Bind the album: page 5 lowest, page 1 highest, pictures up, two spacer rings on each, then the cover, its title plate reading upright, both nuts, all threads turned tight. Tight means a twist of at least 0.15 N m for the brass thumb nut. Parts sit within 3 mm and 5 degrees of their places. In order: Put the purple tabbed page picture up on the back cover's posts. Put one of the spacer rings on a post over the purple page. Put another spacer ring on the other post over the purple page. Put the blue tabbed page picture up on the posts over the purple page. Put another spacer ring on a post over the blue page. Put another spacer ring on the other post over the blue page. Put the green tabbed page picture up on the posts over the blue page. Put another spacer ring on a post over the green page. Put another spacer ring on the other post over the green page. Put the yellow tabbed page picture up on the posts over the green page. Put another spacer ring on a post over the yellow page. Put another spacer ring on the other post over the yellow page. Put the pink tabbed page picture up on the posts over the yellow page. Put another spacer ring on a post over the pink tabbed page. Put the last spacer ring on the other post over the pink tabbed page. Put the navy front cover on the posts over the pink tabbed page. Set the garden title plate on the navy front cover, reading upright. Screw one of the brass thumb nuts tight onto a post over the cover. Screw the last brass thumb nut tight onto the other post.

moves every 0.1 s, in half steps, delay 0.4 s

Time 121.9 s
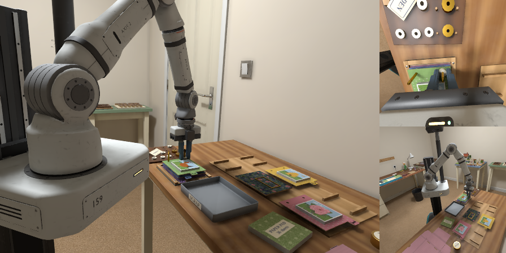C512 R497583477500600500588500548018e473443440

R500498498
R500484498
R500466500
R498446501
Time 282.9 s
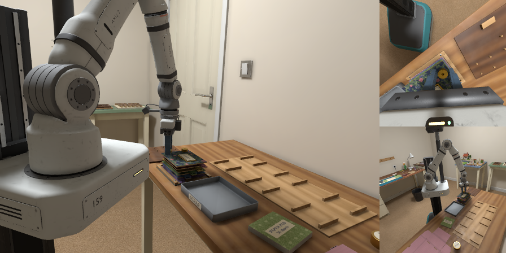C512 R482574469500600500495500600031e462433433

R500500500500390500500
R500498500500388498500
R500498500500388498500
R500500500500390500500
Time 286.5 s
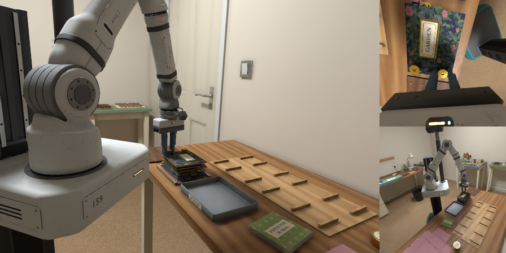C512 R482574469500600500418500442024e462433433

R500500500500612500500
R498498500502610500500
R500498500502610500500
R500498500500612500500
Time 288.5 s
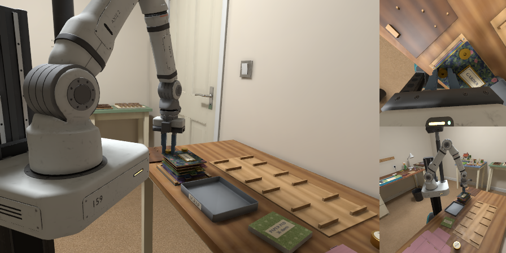C512 R482574469500600500597500477024e462433433

hold
hold
R500500500500492500500
R498500500500454500500
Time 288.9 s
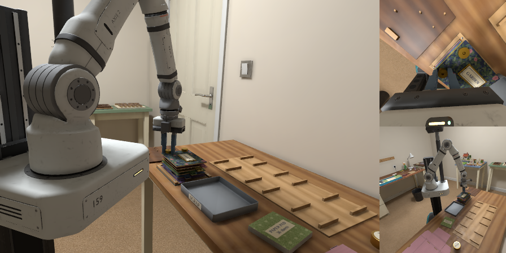C512 R482574469500600500597500475027e462433433

R498500500500412500500
R500500500500392500500
R500500500500390500500
R500500500500390500500
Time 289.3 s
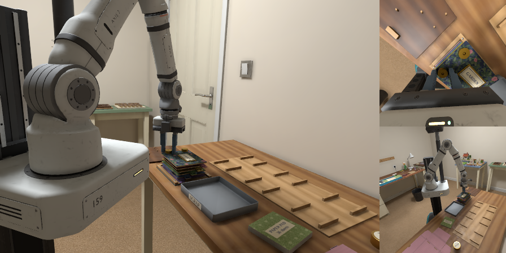C512 R482574469500600500598500481031e462433433

R500500500500388500500
R500500500500388500500
R500500498500390500500
R500500498500390500500
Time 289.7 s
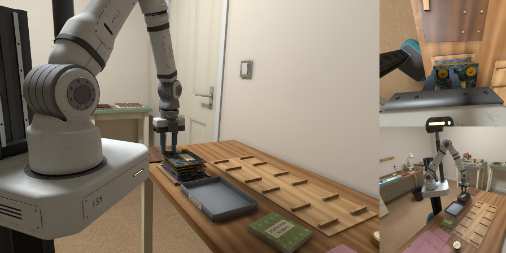C512 R482574469500600500583500556031e462433433

R500500500500388498500
R500500500500388498500
R500498500500390500500
R500498500498390500500
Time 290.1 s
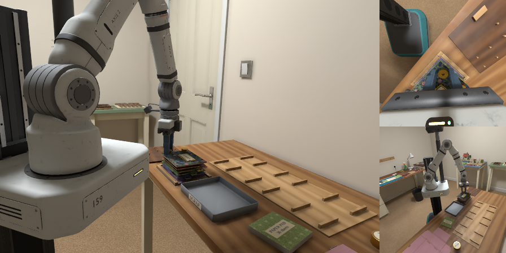C512 R482574469500600500515500599031e462433433

R500500500500388500500
R500500500500388500500
R500500500500390500500
R500500500500390498500
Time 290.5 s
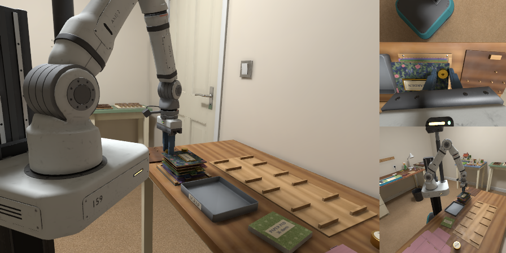C512 R482574469500600500437500578031e462433433

R500500500500388498500
R500500500498388500500
R500500500498390500500
R500500500500390500500
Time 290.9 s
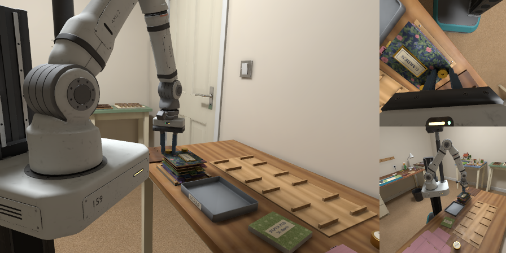C512 R482574469500600500400500506031e462433433

R500498500500388500500
R500498500500388500500
R500500500500390500500
R500500500500390500500
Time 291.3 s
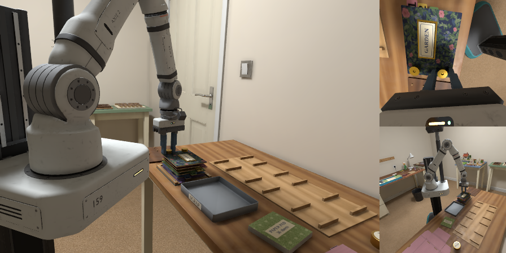C512 R482574469500600500428500430031e462433433

R500500500500388500500
R500500500500388500500
R500500500500398500500
R500500500500436500500
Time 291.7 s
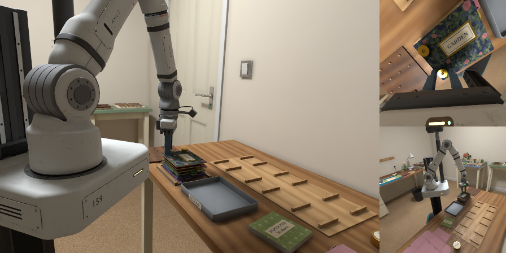C512 R482574469500600500503500400031e462433433

R500500500500476500500
hold
hold
hold
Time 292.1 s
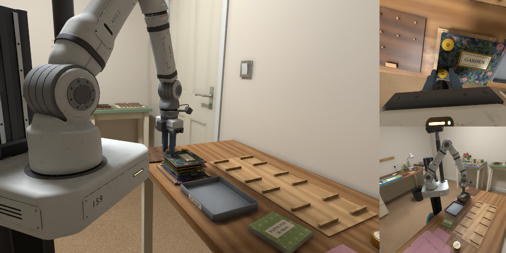C512 R482574469500600499571500430031e462433433

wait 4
R500500498502500500485
hold
R500500500
hold
hold
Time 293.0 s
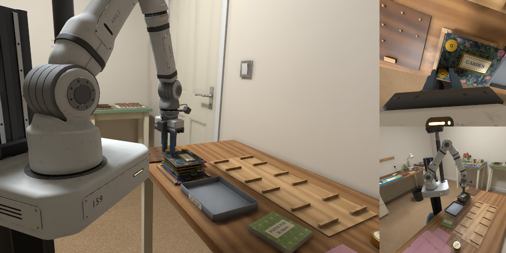C512 R482574469500600500574500433031e462433433

hold
R500500500500524500500
R500500500500568500500
R500500500500600500504
R500500500500610500500
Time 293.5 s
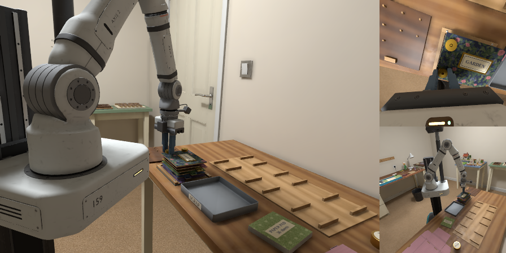C512 R482574469500600500574500433023e462433433

R500500500500610500500
R500500498500610500500
R500500498500612502500
R500500498500612502500
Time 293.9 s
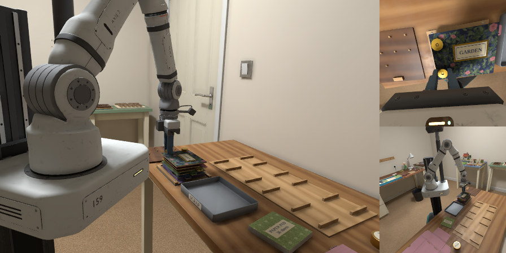C512 R482574469500600500530500404023e462433433

R500500498500612500500
R500500498500612500500
R500500498500612500500
R500500498500610500500
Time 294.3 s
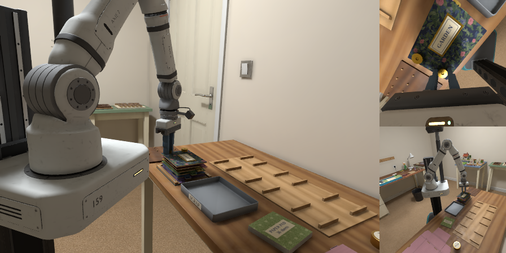C512 R482574469500600500450500414023e462433433

R500500498500610502500
R500500498500612502500
R500500498500612500500
R499500498500612500500
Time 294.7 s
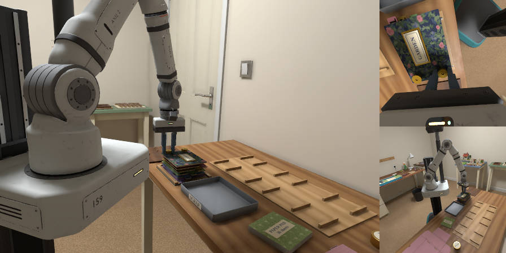C512 R482574469500600500402500479023e462433433

R499500498500612500500
R498500500500610502500
R498500500500610502500
R498498500502612500500
